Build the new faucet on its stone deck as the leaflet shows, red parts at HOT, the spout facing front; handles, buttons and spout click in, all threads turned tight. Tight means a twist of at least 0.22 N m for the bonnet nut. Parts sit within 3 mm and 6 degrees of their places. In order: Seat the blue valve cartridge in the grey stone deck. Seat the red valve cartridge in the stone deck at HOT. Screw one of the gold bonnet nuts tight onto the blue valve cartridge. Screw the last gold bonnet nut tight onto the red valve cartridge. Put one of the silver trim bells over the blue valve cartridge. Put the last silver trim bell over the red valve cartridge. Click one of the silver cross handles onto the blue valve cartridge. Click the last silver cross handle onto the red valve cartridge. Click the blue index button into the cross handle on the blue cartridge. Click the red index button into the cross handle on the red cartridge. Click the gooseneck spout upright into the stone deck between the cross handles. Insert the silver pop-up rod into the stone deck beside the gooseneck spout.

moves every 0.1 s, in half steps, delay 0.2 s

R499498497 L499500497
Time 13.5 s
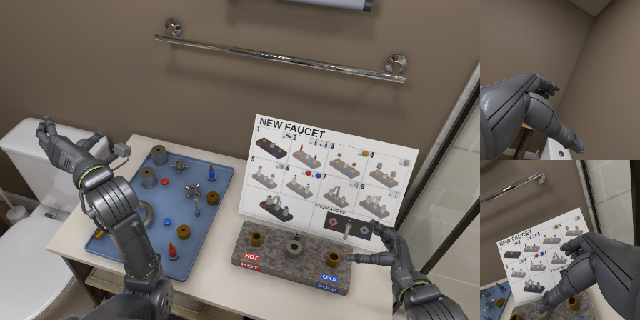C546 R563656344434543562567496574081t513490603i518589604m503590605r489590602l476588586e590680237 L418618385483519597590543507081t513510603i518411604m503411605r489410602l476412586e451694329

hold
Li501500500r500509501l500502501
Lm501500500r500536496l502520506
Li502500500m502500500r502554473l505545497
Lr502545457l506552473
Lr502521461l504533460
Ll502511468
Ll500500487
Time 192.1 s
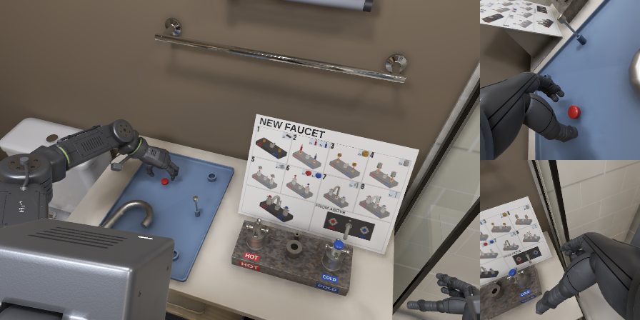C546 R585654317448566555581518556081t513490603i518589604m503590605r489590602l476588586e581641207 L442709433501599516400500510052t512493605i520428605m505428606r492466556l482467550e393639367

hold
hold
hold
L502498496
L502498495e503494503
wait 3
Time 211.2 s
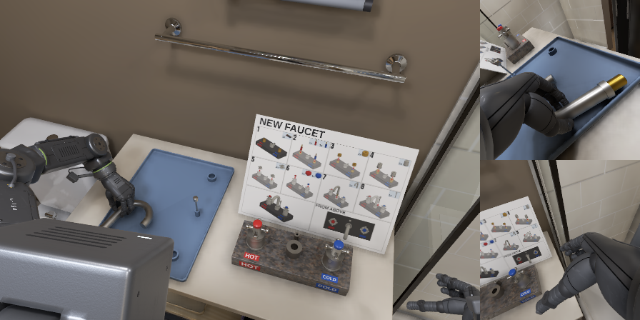C546 R585655317448566555581518556081t513490603i518589604m503590605r489590602l476588586e581641207 L415714403491598483412500547019t512481604i520450605m505449605r492466555l482467549e385632364

L508412493513510482500r500500498
L515380487519516473500t501482495r500500498l500500498
L529366480522518466500
L545366472523522464500t501488496i499507498m499506498r500500498l500500498
L566378466524522462500t500495499m500503500r500500498
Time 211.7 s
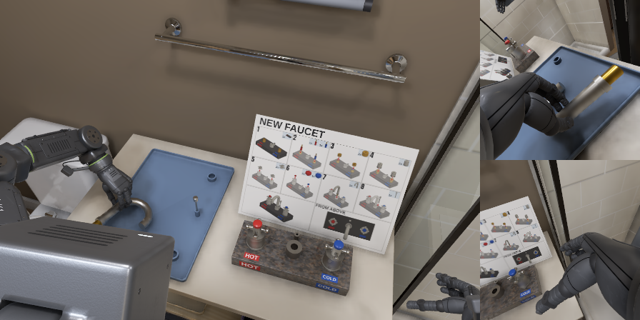C546 R585655317448566554581518556081t513490603i518589604m503590605r489590602l476588586e581641207 L417703403498599489414504551007t514473603i519454604m505454603r492466551l482466546e378628359

L581394462524522462500t499509504i501496502m500495504r500500505l500501505
L564428470517516473500t499505504i501500502m501499504
Lt499502503m500500503
L512486492t500497501i500503500
L502496496499500497500t500494500
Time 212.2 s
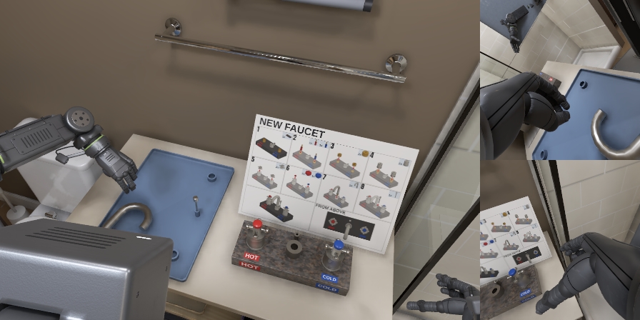C546 R585655317448566554581518556081t513490603i518589604m503590605r489590602l476588586e581641207 L430679397522597503425515565002t513470604i520455605m505455605r492467554l482467549e369625350

Lt500494500
Lt501493498i499503499m500504498r500500499l500500499
L499496497500500500500t501493497
L498490499499500502500t500504499i501494501m500494500
L496482500t500519501i501479502m501479501
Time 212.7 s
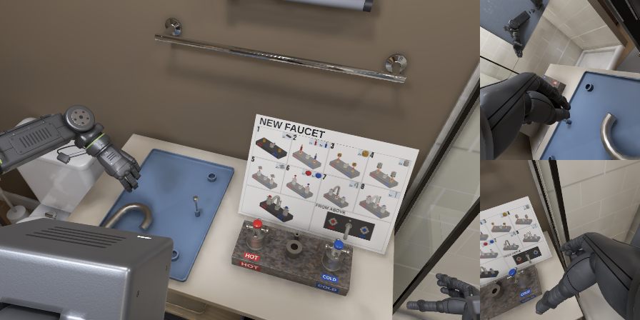C546 R585655317448566555581518556081t513490603i518589604m503590605r489590602l476588586e581641207 L431677396525597504426517566000t513465605i520457605m505458606r492466555l482468550e368625350

L495478502498498504500t500527501i502476501m501475501r500500501l501500501
L493478501498498504500t500523500i500478499m500477499
L493480501498498504500i499488498m499487499e500496500
L496484500498498504500e500496500
L498488499e500496500
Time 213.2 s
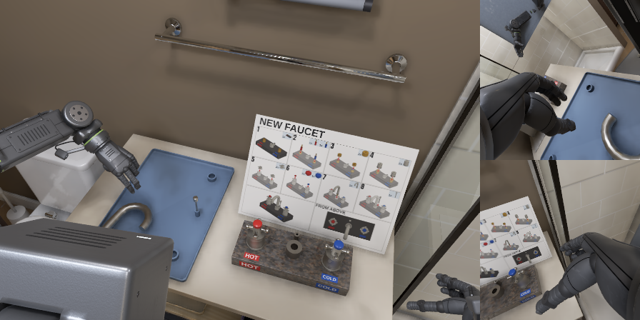C546 R585655317448566555581518556081t513490603i518589604m503590605r489590602l476588586e581641207 L431674396523597503426516565040t513487605i521435606m506435606r492466555l482468550e368625349

Le500498500
L499496497e500500500
Le500500500
Le500500500
Le500500500
